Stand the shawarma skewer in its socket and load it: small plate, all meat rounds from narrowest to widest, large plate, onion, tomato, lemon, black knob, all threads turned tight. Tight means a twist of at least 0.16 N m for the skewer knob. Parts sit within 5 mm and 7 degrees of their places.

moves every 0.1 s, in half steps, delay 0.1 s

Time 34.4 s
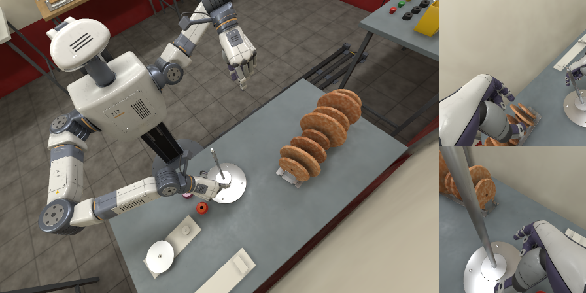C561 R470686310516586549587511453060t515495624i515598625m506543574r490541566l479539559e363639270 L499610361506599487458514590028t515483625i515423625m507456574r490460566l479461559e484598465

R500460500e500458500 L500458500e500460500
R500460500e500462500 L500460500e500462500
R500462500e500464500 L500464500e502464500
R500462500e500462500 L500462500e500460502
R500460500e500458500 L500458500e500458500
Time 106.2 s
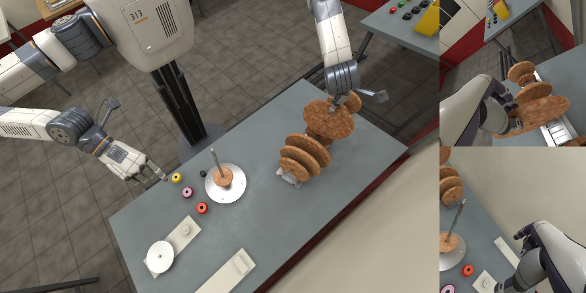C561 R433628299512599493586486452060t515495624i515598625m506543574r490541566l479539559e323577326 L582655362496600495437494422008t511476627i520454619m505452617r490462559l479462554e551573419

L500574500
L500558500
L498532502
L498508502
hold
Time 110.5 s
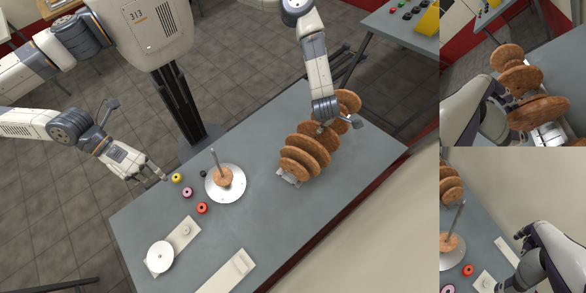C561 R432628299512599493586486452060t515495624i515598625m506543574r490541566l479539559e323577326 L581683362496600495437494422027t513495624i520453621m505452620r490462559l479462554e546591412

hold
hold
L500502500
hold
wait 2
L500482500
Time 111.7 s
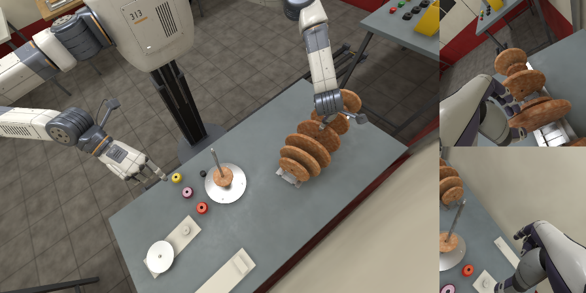C561 R432628299513599493586486452060t515495624i515598625m506543574r490541566l479539559e323577326 L582676362496600495437494422023t514491624i520453621m505452620r490462559l479462554e548586414

L507464514490460508500t501496500
L512480523485448511500t501496500
L514492530483442511500t501497500
L513500533483442511500
L513506535485442511500t500499500
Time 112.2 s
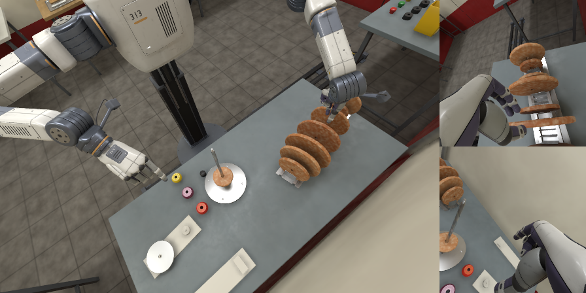C561 R432628299513599493586486452060t515495624i515598625m506543574r490541566l479539559e323577326 L583668366494598483470482406019t515487624i520453621m505452620r490462559l479462554e551583420

L513508537485440513500
L513510537483440511500
L514514540483442511500e515508548
L512514541483442511500e514504552
L512514541485442511500
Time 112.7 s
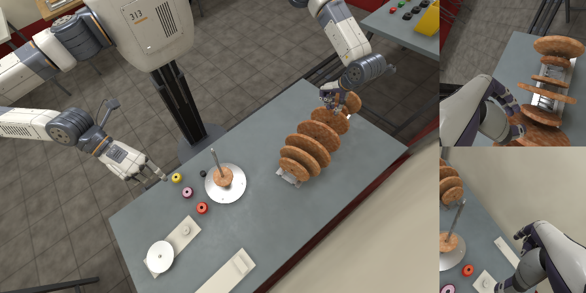C561 R432628299513599493586486452060t515495624i515598625m506543574r490541566l479539559e323577326 L587670375498594467524468408018t515486624i520453621m505452620r490462559l479462554e555586431

L510516543485440511500
L510518543485440511500
L510516541483440511500
L510516541483440511500
L508518542483442511500
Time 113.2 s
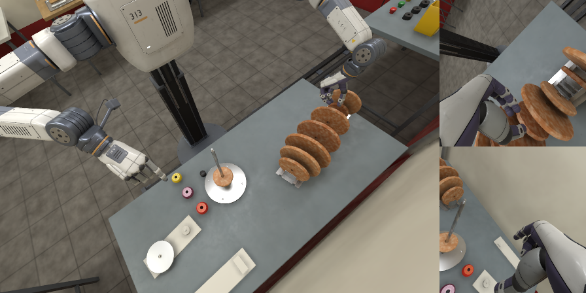C561 R432628299513599493586486452060t515495624i515598625m506543574r490541566l479539559e323576326 L590674385510589456570462439018t515486624i520453621m505452620r490462559l479462554e557589447

L508518542483442511500
L506518538483442511500
L506518540485440511500
L506518538485440511500
L507518536484440509500
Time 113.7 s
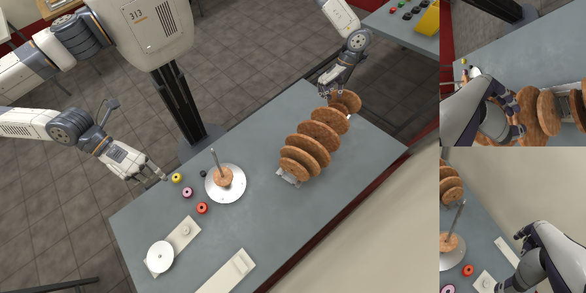C561 R432628299513599493586486452060t515495624i515598625m506543574r490541566l479539559e323576326 L593678395526585454593466489018t515486624i520453621m505452620r490462559l479462554e556591465

L507522536484440509500
L507522534483442511500
L508522530483442511500
L508524528484440509500
L510526520486442509500
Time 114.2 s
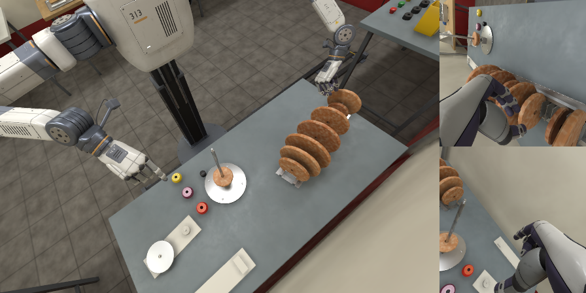C561 R432628299513599493586486452060t515495624i515598625m506543574r490541566l479539559e323576326 L596684404542582461587477543018t515486624i520453621m505452620r490462559l479462554e553592480

L511530515486446509500
L513528505489456506500
L512526500491468504500
L507516497495482503500
hold
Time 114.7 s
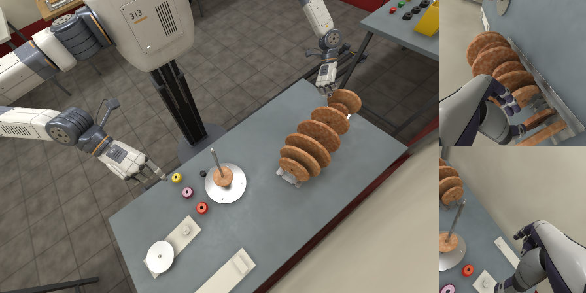C561 R432628299513599493586486452060t515495624i515598625m506543574r490541566l479539559e323576326 L599690408551582472561489578018t515486624i520453621m505452620r490462559l479462554e551594484

hold
hold
hold
hold
L510516492
L522534484
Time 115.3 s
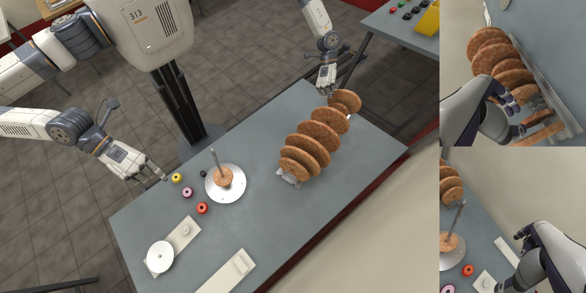C561 R432628299512599493586486452060t515495624i515598625m506543574r490541566l479539559e323576326 L599691408551582473559490580018t515486624i520453621m505452620r490462559l479462554e551595484

L527548477e507542448
L530552475e504546444
L525546479e500542449
L518536483
L515528487
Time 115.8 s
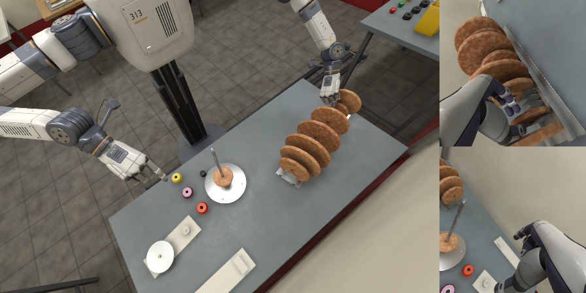C561 R432628299512599493586486452060t515495624i515598625m506543574r490541566l479539559e323577326 L606702403551582473559490580018t515486624i520453621m505452620r490462559l479462554e551605472

L515526489
L509518494
hold
hold
hold
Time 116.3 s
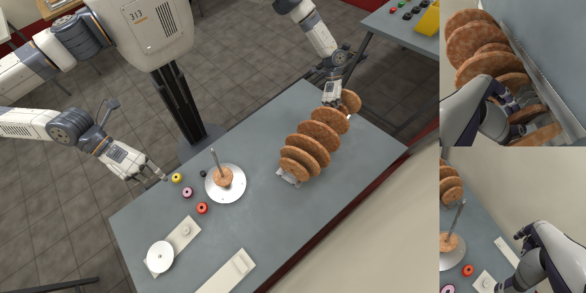C561 R432628299512599493586486452060t515495624i515598625m506543574r490541566l479539559e323577326 L609708400551582473559490580018t515486624i520453621m505452620r490462559l479462554e550611465

L500500500t500487500i500505496m500507493
Lt500494500i500507495m500510491
Lt500484500i500508494m500509491
Lt497482500i498510492m499511489
Lt494485501i498510492m501513487
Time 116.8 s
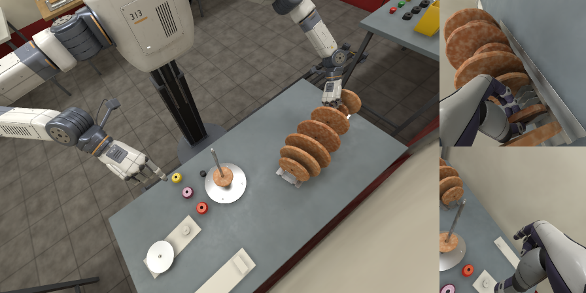C561 R432628299512599493586486452060t515495624i515598625m506543574r490541566l479539559e323577326 L609708400551582473559490580010t515482625i521458617m505458614r490462559l479462554e550611465

Lt492483500m503512487
Lt494475497
L502500502500500498500t499461492
Lt501459492m503513487
hold
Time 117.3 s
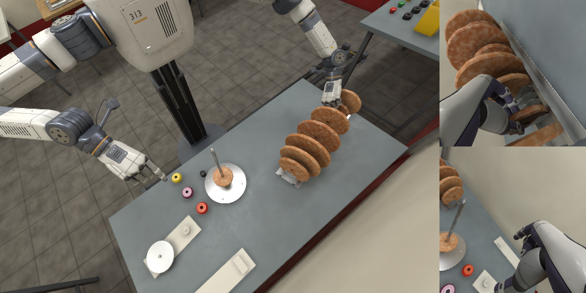C561 R432628299513599493586486452060t515495624i515598625m506543574r490541566l479539559e323577326 L608707400551581473559490580010t510482627i520458616m505457614r490462559l479462554e550611466

hold
L502502500
hold
L499492504
L494476509
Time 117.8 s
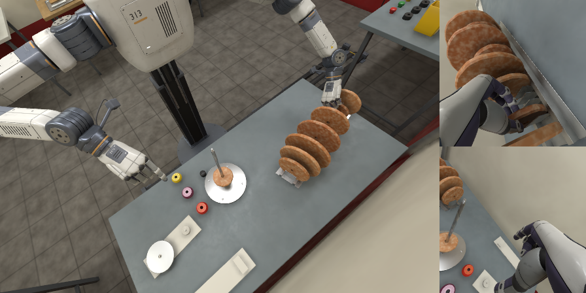C561 R432628299513599493586486452060t515495624i515598625m506543574r490541566l479539559e323577326 L608707400551581472560490580009t510481627i520457617m505455614r490462559l479462554e550611466

L484456517
L474442525
L470432528
L472424527t506465493
L478406520t507466493
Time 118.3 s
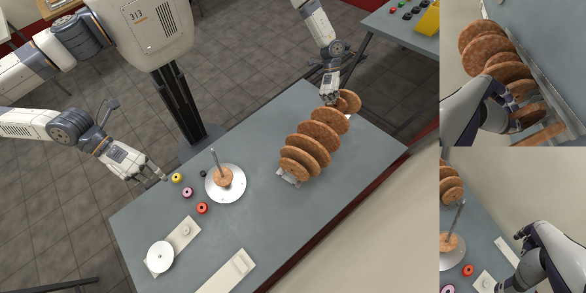C561 R432628299513599493586486452060t515495624i515598625m506543574r490541566l479539559e323577326 L604697404551581473559489580009t510480627i520456617m505455614r490462559l479462554e552600477

L485384511t507466493
L491366506m503514487
L493358503t502465493
L494364499502508498500t500465493m503513488
L495382495509524496500t498465492
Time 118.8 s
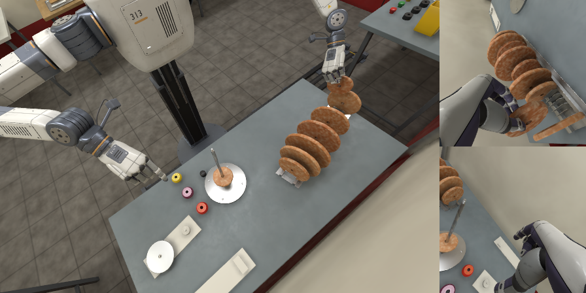C561 R432628299512599493586486452060t515495624i515598625m506543574r490541566l479539559e323577326 L600667408552581473559489580009t514480628i520455618m505457613r490462559l479462554e548583494

L488408487516538491500
L481428474519550488500
L469448463522556484500
L460458455521558480500
L453466451519558477500
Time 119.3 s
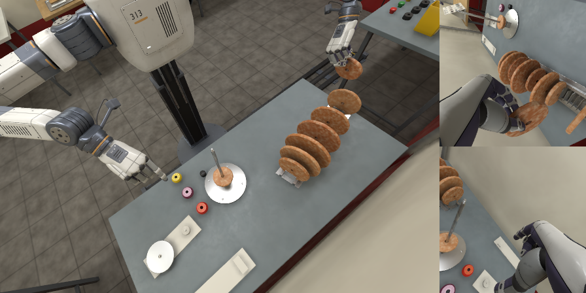C561 R432628299512599493586486452060t515495624i515598625m506543574r490541566l479539559e323577326 L595644403549581466580474553009t513480628i520455618m505457614r490462559l479462554e548579494

L449472451515558477500
L445474448514558474500e520492463
L442480447510556471500e516490464
L436482444506556471500
L432486443504556470500
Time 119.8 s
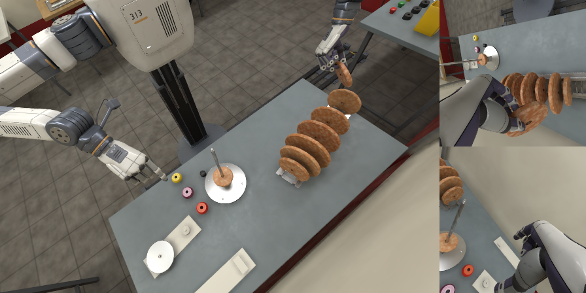C561 R432628299512599493586486452060t515495624i515598625m506543574r490541566l479539559e323576326 L582636390546575452586450504009t513480628i520455618m505457614r490462559l479462554e552578485

L430488443500556469500
L428490442498554469500
L426494444494554468500
L422494441490554469500
L416496442486554470500e509500467
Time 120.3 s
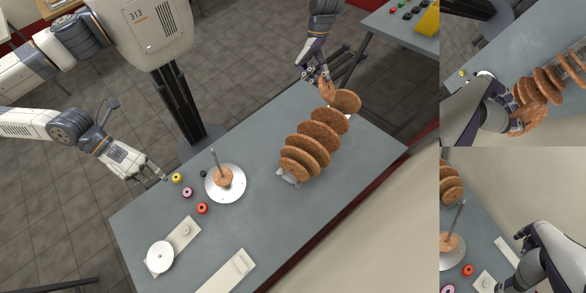C561 R432628299512599493586486452060t515495624i515598625m506543574r490541566l479539559e323576326 L563633374536563431560428466009t513480628i520455618m505457614r490462559l479462554e555578476

L412498441481554472500e508498471
L410500441477554475500
L406504440474554478500
L402506439472554480500
L396506438467554483500
